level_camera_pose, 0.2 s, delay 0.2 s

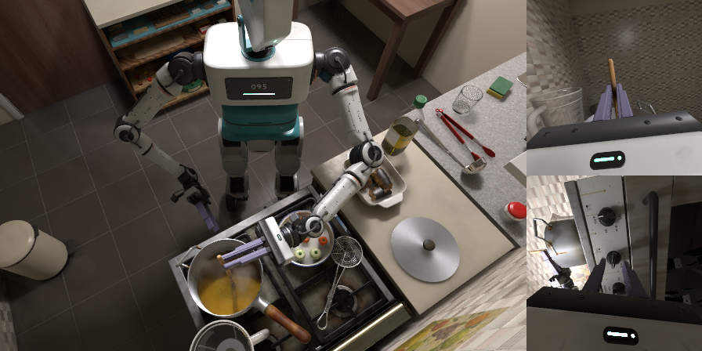R -203 1184 426, 50 0 -86, 25 96 15, 40. L -104 848 210, -89 -16 -42, -43 0 90, 11. Base. Camera 1978, -1 88 48, 100 1 0
R449796356550500414525596515040 L474712303411484458457500590011 B500500500

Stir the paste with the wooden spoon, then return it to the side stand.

L466712295410484459459500591000
